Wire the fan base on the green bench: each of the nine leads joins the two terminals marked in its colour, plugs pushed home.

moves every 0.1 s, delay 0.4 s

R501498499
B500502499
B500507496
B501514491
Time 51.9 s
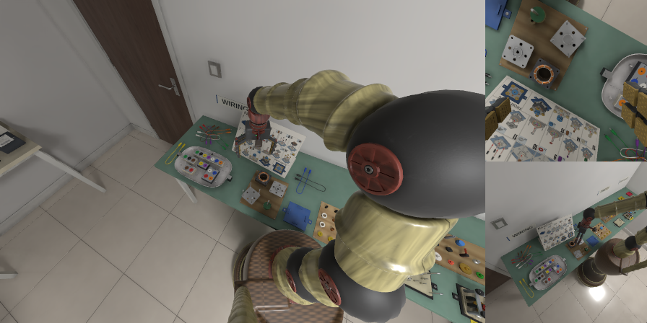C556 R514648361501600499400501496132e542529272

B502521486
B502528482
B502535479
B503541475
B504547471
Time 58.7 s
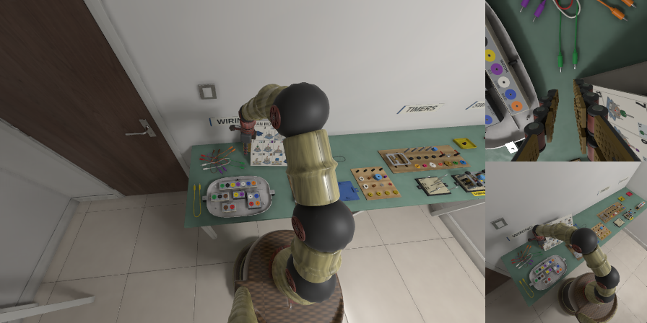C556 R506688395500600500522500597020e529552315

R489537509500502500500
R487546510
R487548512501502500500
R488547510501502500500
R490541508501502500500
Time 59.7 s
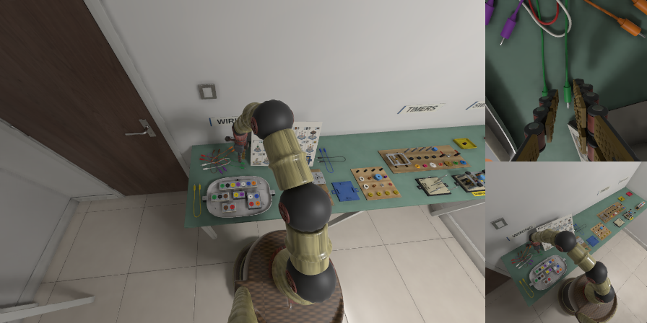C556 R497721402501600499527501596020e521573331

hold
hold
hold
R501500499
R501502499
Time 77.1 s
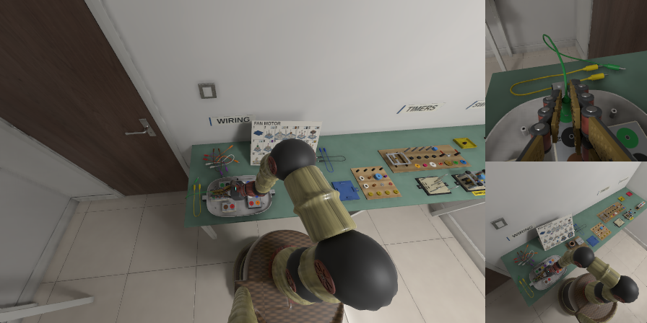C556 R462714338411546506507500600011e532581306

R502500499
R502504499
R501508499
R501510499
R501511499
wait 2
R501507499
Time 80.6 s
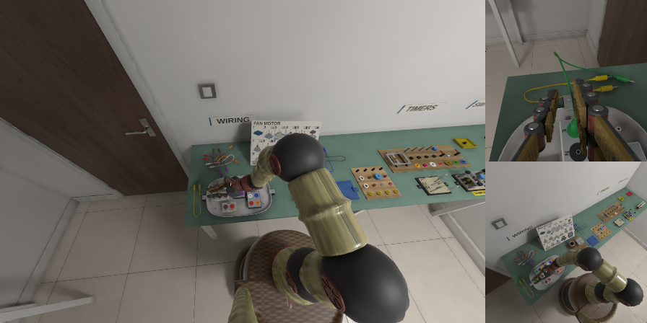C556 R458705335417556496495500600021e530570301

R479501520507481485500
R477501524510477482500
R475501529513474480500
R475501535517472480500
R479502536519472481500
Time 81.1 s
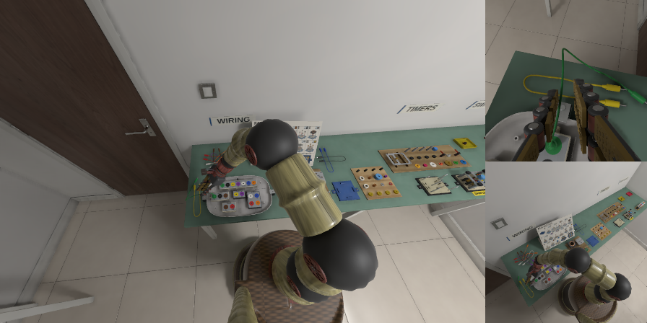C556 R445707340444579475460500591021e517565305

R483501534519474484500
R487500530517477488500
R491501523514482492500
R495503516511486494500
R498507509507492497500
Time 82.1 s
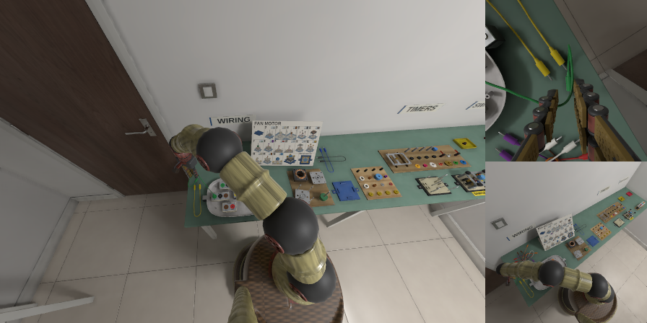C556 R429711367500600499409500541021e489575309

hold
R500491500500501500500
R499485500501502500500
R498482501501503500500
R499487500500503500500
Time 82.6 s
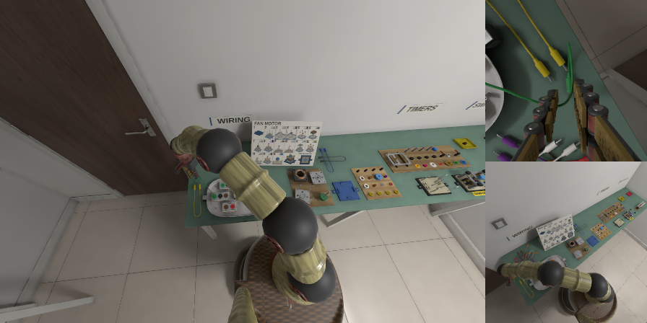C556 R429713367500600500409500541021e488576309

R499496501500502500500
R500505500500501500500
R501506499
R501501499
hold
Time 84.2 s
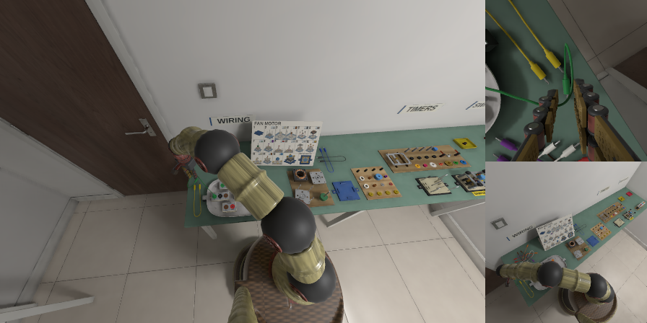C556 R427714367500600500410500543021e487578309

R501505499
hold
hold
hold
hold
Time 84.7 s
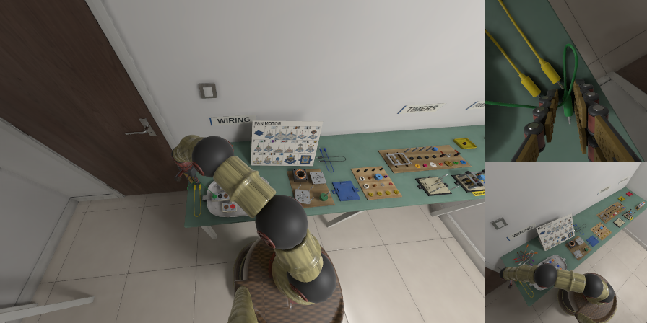C556 R427728365500600500408501540021e483586312

R501499499500499500490
hold
hold
hold
hold
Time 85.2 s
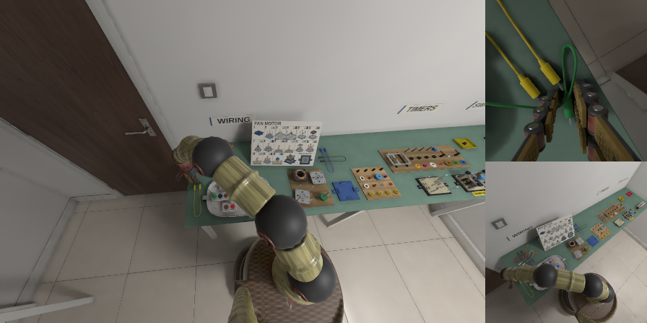C556 R426728365500600500408500540021e483586312

R501498499500500500495
hold
hold
hold
hold
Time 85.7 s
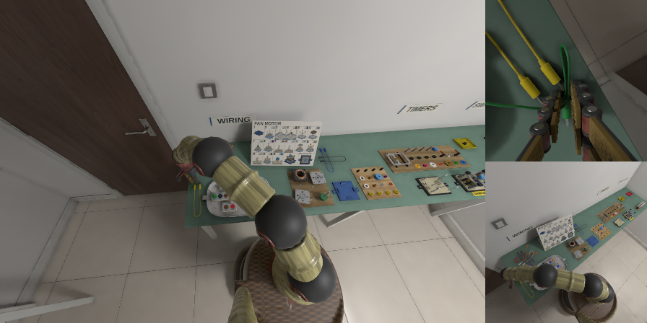C556 R427728365500600500408501540012e483586312

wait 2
R501496499
R501491499
R501485499
R501478499
R501475499
R501479499
R501486499
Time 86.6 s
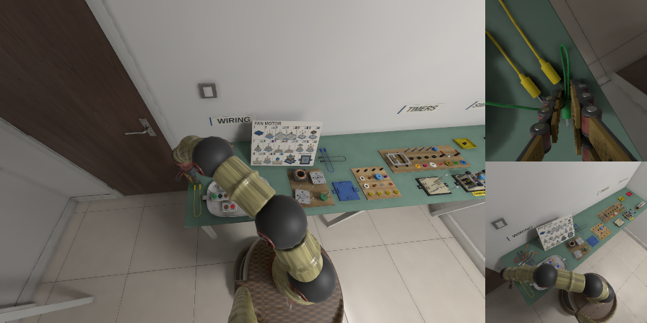C556 R427727365501600500408501540011e483586311

hold
hold
hold
hold
hold
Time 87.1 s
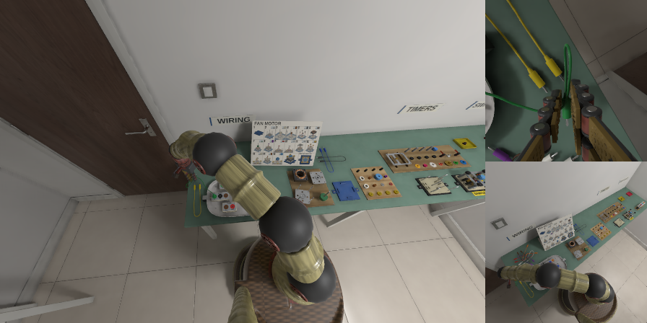C556 R427718365500600500408500539011e485580310

hold
hold
R501497498
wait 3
R503492499500502501500
R505484499499503501500
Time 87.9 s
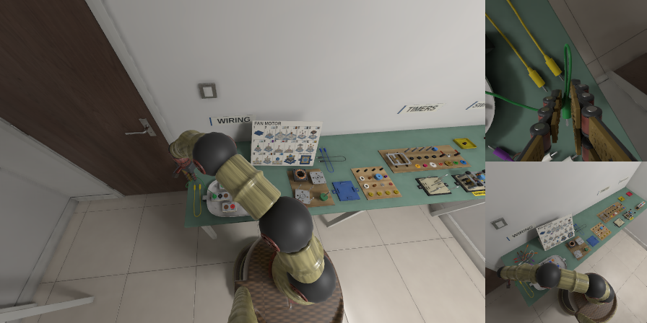C556 R427718365501600500408501540011e486580309

R508469499498506502500
R512457498496508502500
R516446498494511503500
R521443497492513505500
R530445496488515508500
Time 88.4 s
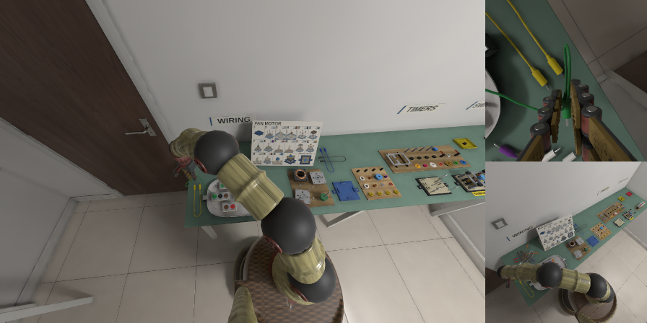C556 R428714364499600499409500542011e487577309

R539450495484517512500
R548458494481518517500
R552466494479519520500
R550477493480518521500
R542488492482516522500
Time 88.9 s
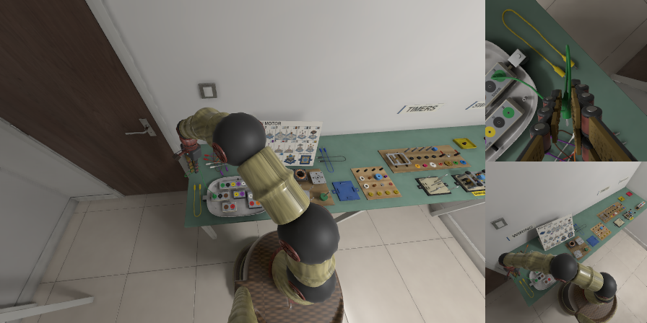C556 R438688364488598486421499562011e501562306

R529507490484513522500
R518525490485511522500
R508539489487508521500
R503545490489506519500
R503544491493505515500
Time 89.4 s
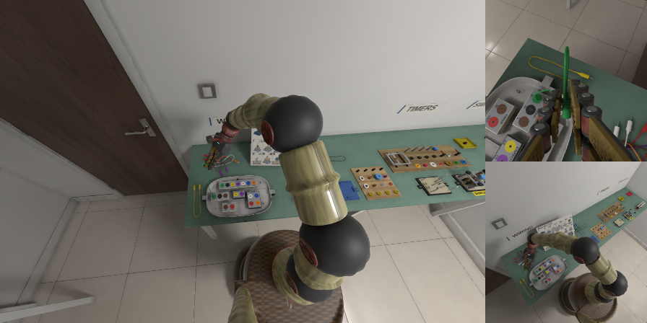C556 R460675361447578466445499583011e524553307

R506540491496503510500
R508534492498502505500
R507529493
R506521495
R504513497
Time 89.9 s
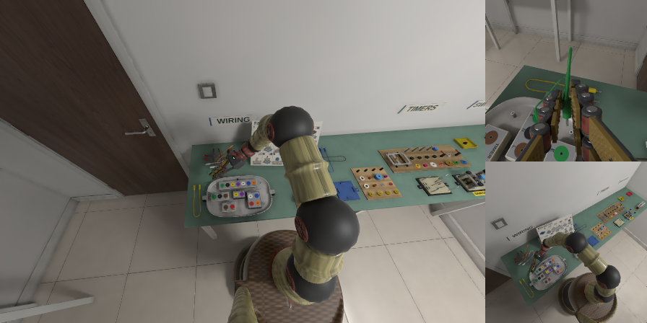C556 R464696355422550462456500590011e531572323

R503505498
hold
hold
hold
R506504503
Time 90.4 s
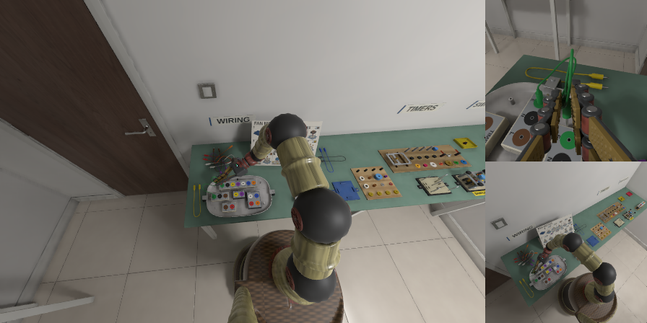C556 R466708353420547462457500590011e532583330

R510509506
R508510505
R502507500
R498505497
R498504496
R499503498
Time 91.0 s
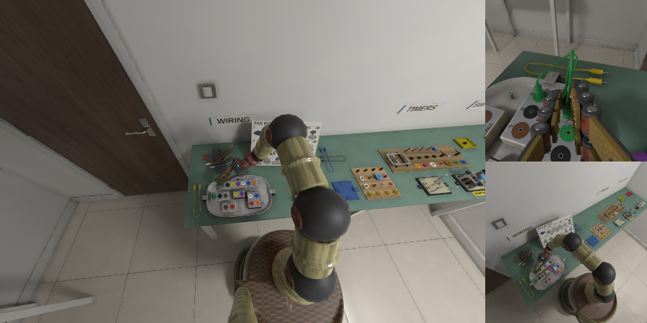C556 R468711355420547462457500590011e533585332

R501502500
R503500500
R504498500
R507497501
R510496503
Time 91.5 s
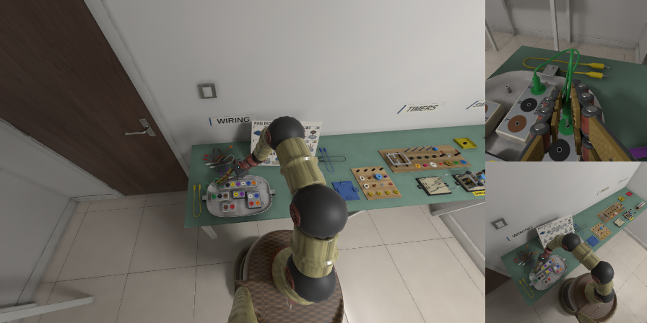C556 R468714355420547462457500590011e533588333

R511497503
R510498503
hold
hold
R502499499
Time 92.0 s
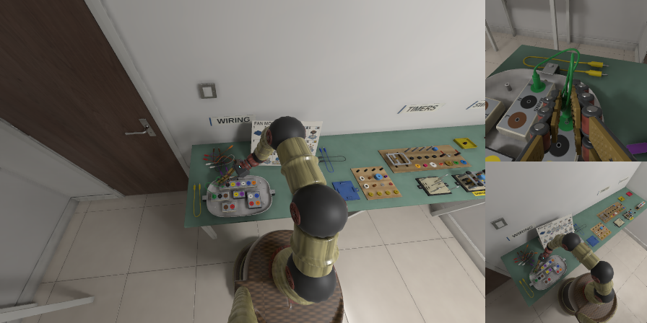C556 R470714356420547462457500590012e534588334

hold
R502499499500500499494
R502499499500500499494
R502499499501500499494
hold
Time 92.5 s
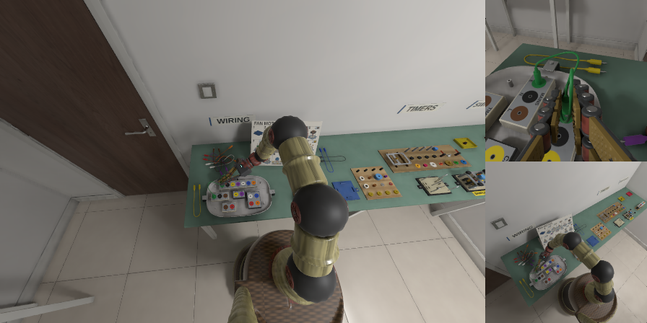C556 R472714357420547462457500590011e535588334

hold
R501499499500500500500
hold
hold
hold
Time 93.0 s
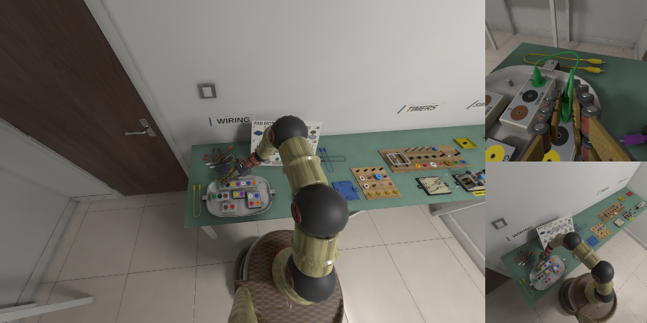C556 R472714357420547462457500590011e535588334

hold
R501500499
R501503499
R501507499
R501510499
R500510499
R500509499
hold
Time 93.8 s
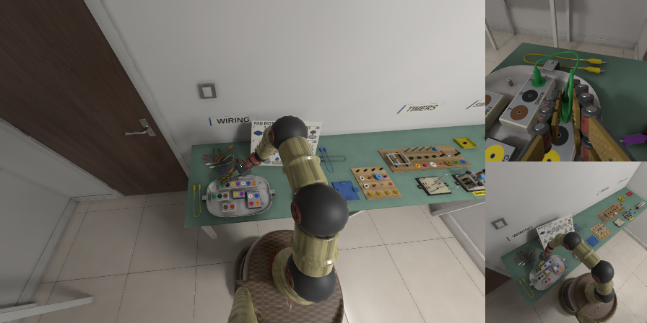C556 R471714357420547462457500590011e535588335

hold
R500503499
R500501500
R500499500
R500497500
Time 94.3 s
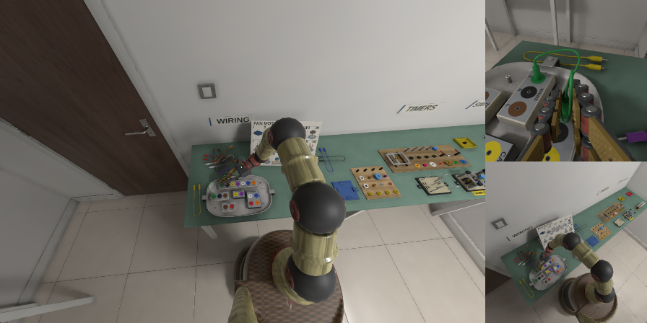C556 R471717358420546462457500590011e534591337

hold
hold
R501498500501500500514
R501499500
hold
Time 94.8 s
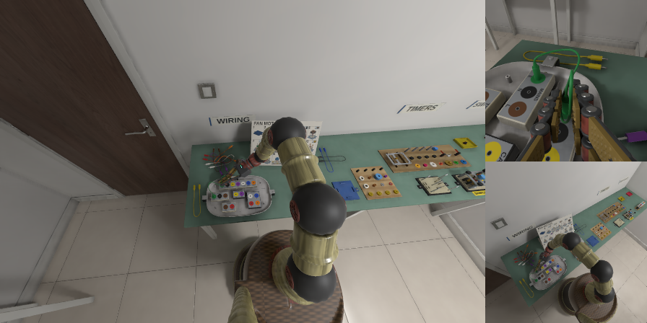C556 R471716357421547462457500590011e535590336

hold
hold
hold
hold
R501497499
R501490499
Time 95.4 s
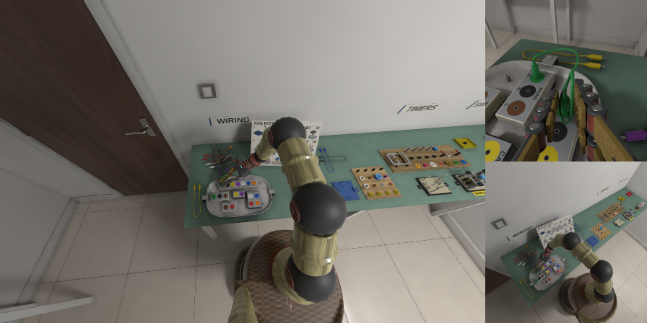C556 R471717357421547462457500590023e535590335

R501481499
R502471499
R505466500
R513467504
R521472508
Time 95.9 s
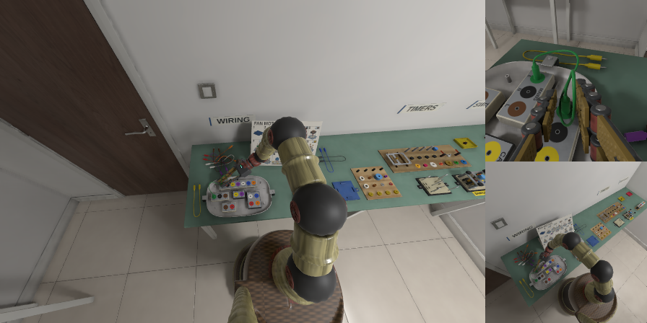C556 R472715357421547462457500590025e535589334

R520480509
R514488505
R506494502
hold
hold
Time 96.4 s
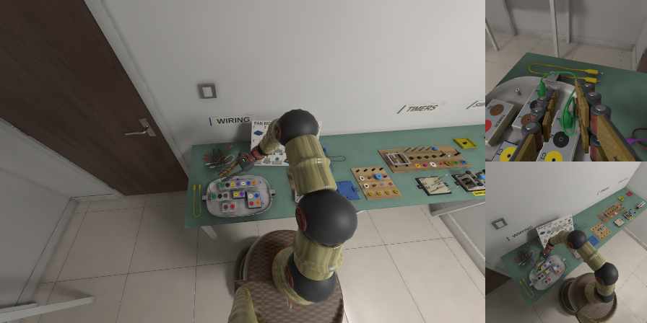C556 R476701359421548463457500590025e539578330

hold
R504495500500499500496
R508493501500496499500
R518492505502491497500
R529494509503484495500
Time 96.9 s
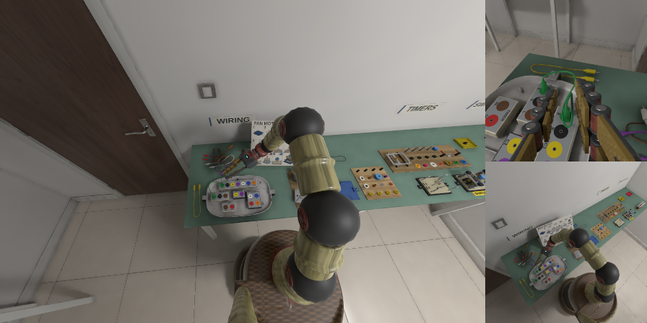C556 R479698361421548462457500590025e541577329

R542494514505477493500
R553495518507471491500
R560494520509468490500
R562493520510466491500
R562492519511466492500
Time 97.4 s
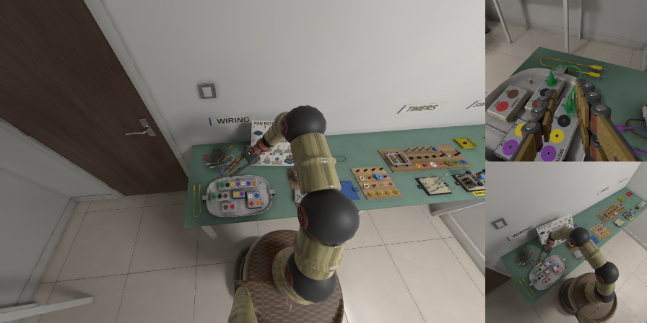C556 R486696363428551454446499584025e542576331

R562493518512465494500
R563493518513465495500
R564494518514465496500
R564493519514465498500
R564493518513465500500
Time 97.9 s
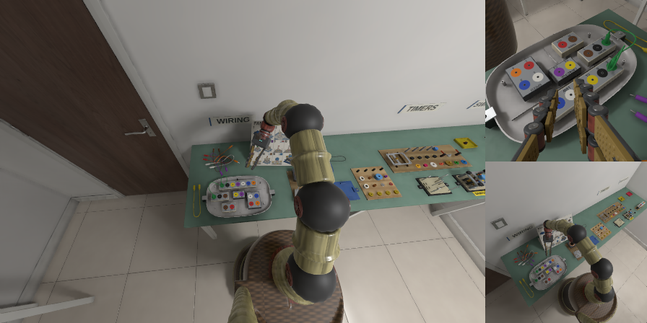C556 R515693373468568434410499543021e543579336

R565493518513465501500
R565493519513465503500
R565493519513465504500
R566493519512466506500
R567493519511466507500
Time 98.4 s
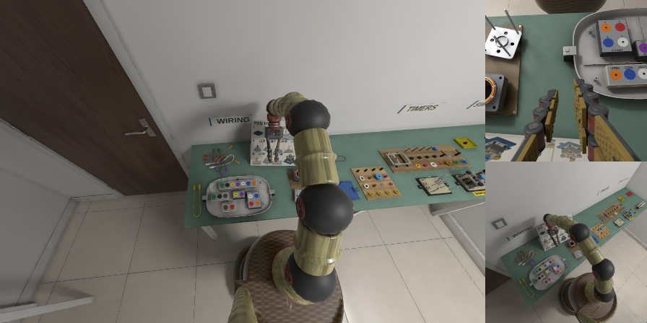C556 R547691384508583445401499484021e545574333

R567494519510465508500
R567494519509465509500
R566494519508465511500
R565494520506466511500
R563494519505468511500
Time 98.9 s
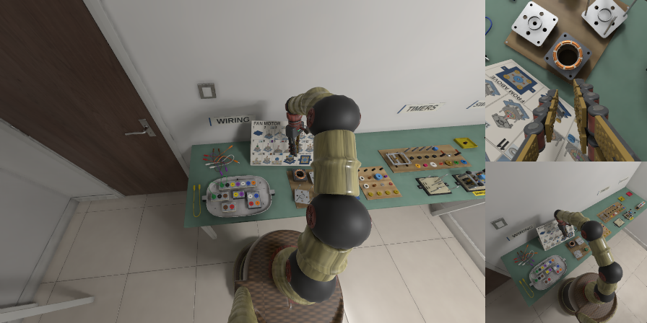C556 R580688395523594475428499431021e556565324

R555495517503472510500
R546496514502476508500
R533498510501481506500
R523501507501486504500
R512505504
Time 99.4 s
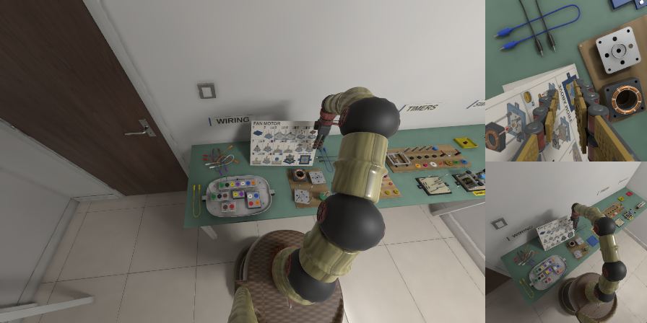C556 R613685406511599497480499402021e574565321

R504508500501498500500
R499505499
hold
hold
hold
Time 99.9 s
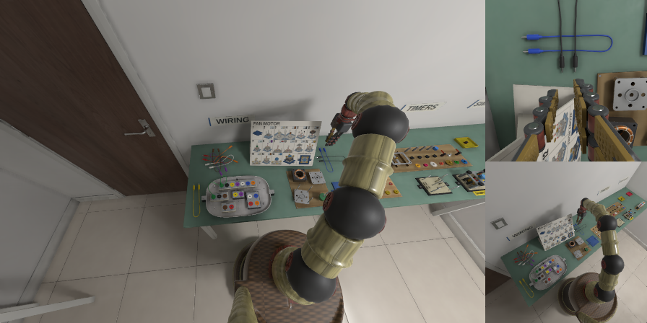C556 R629687412500600499510499401021e586573325

hold
R498498499
R497498499
R497498499
hold
hold
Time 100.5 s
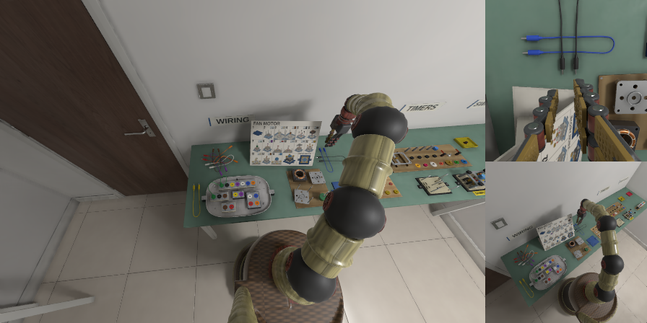C556 R629688412500600500510500401021e586573325

R501505498
R503513496
R507527494
R510537493
R512547491
R513548491
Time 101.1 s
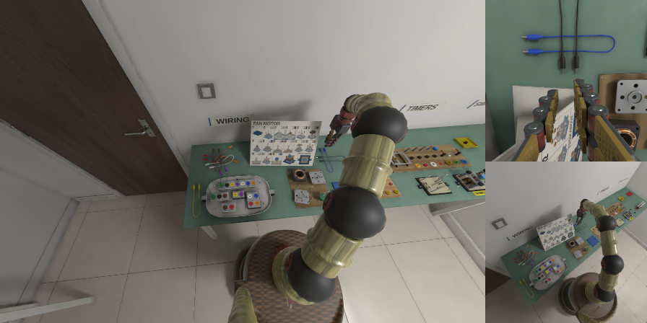C556 R629689412500600500510500401021e586574326

R511546490
R508540492
R505532495
R502525497
R500518499
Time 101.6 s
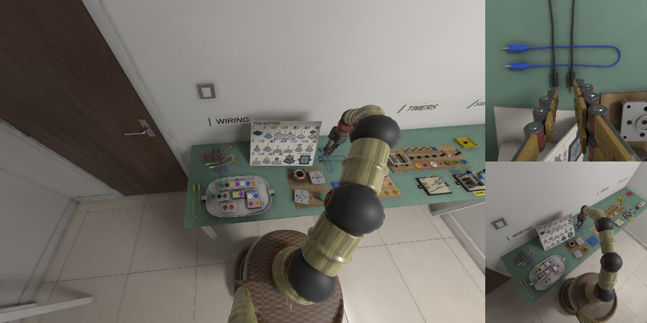C556 R634710408500600500510500401021e592584329

R499511499
R499505499
hold
hold
hold
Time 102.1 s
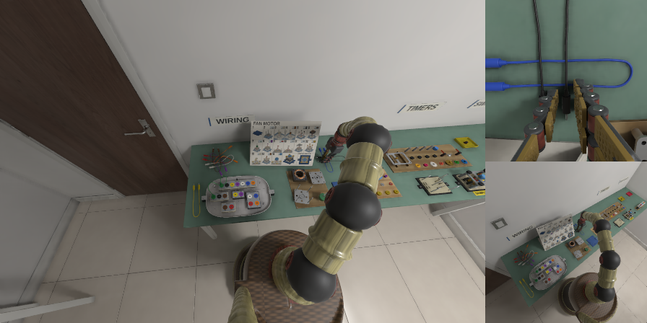C556 R637727406500600500510500401021e595594332

hold
R499500498500500500489
hold
hold
hold
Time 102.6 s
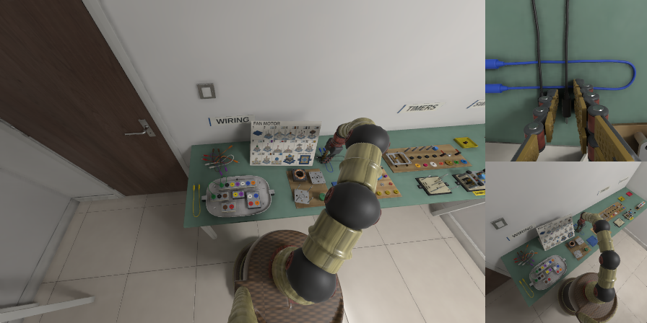C556 R637728407500600500510500401021e596595333

hold
hold
hold
hold
hold
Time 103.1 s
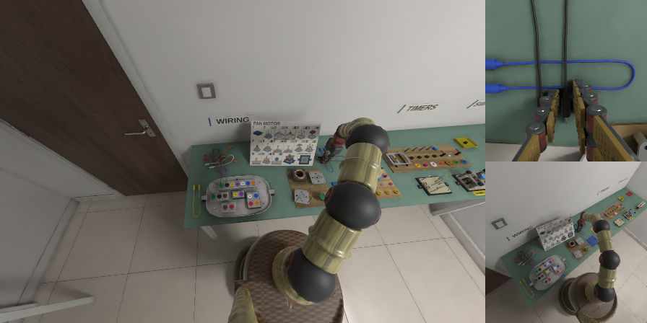C556 R637728407500600500510500401016e596595333

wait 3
R499497500
R499492500
R499485500
R499476499
R499474498
R499479498
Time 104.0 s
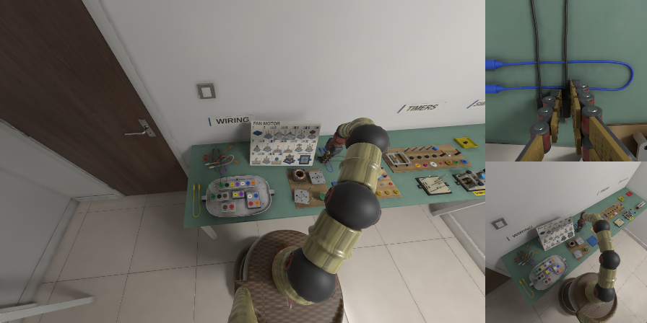C556 R637728407500600500510500401012e595595333

R499487499
R499494499
hold
hold
hold
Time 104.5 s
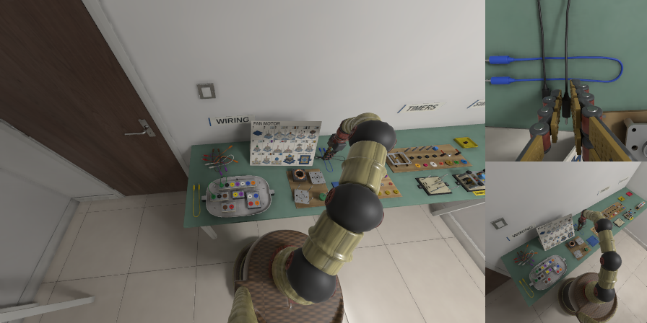C556 R637718407500600500510500401012e594589331

hold
R499489499
R499478499
R498458500
R495443499
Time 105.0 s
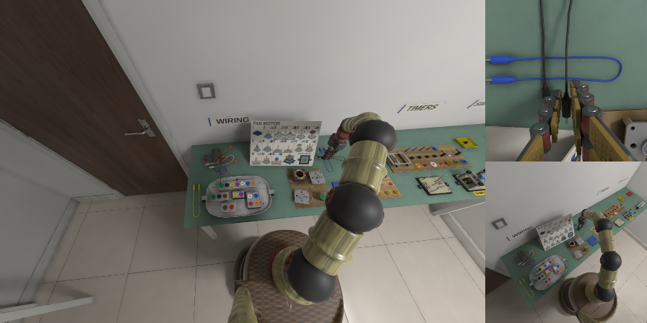C556 R637718406500600500510500401012e594588330

R490430503500501500500
R484426506500502501500
R480425509500505501500
R479425510499507501500
R480425511499510500500
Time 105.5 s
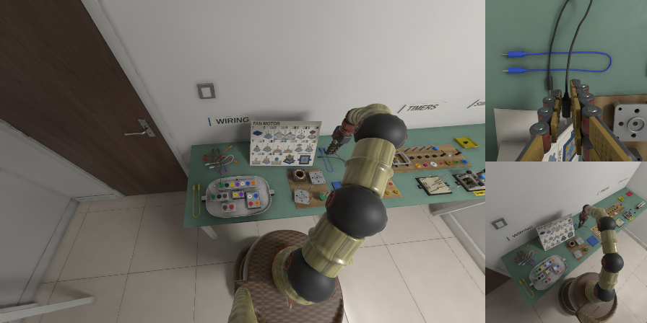C556 R636700407501600501510500401012e591580326

R480424512499513500500
R480424510500517501500
R480424505500519501500
R478425498500521501500
R476425492500523500500
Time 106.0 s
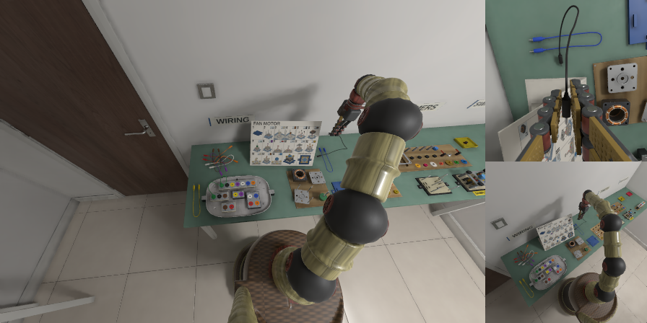C556 R627662412500600500498500400012e583564320

R475425487499524500500
R473429485499524501500
R470444483500524501500
R466461479500523501500
R459478473499523501500
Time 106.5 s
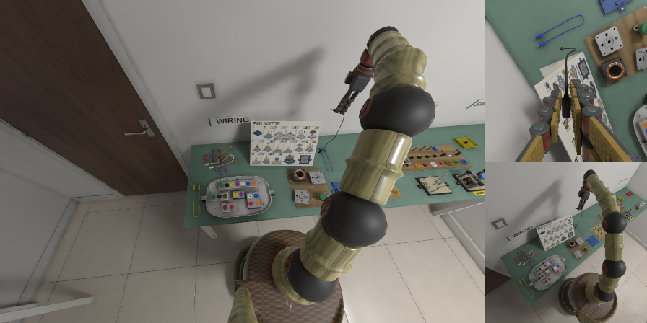C556 R617624413501600501462501408012e576554315

R453490470499523501500
R446497470499524500500
R443498473500524500500
R440498478500523501500
R439499483500523501500
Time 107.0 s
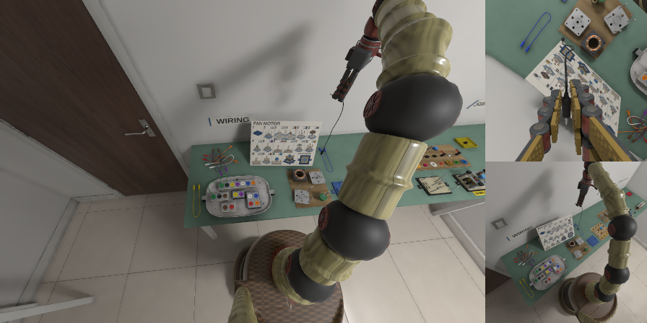C556 R600603403500600500427500431012e567543304

R439499490499523501500
R438499495499523502500
R438499499500523502500
R437499501500524501500
R437498502500524501500
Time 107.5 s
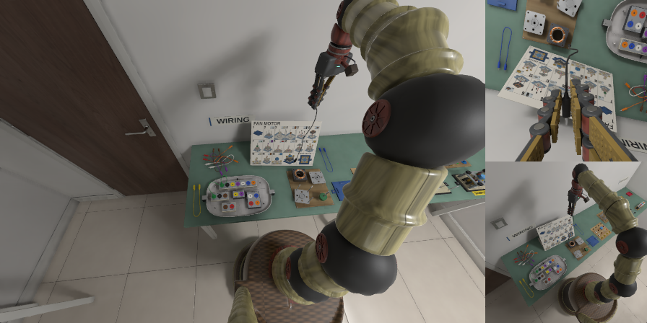C556 R570602392501600501405501468012e555534287

R438498502500523501500
R438498501500523502500
R438499500500523502500
R438498499500523502500
R438499499500523501500
